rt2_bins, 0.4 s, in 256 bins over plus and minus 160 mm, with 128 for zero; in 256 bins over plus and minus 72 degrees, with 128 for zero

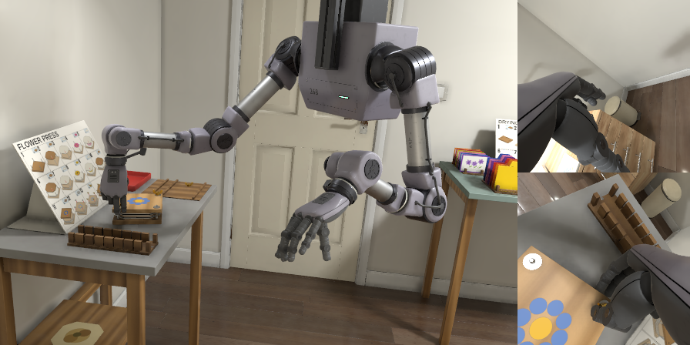R 543 -400 66, -21 -43 -88, 37 79 -48, 21, tips 15 29 124, 22 65 125, 5 65 124, -12 43 56, -28 40 51. L 419 324 179, 23 18 -96, -97 9 -22, 96, tips 15 12 123, 26 -105 124, 5 -106 125, -16 -106 122, -40 -102 103. Base. Camera 1037 985 606, -57 -77 -28, -81 58 6

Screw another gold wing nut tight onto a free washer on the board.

0 127 126 145 128 128 128 195 128 126 128 128 128 128 128 128 128 128 127 130 128 128 130 128 128 128 128 128 128 0 128 128 128 128 128 128 128 128 128 128 128 128 128 128 128 128 128 128
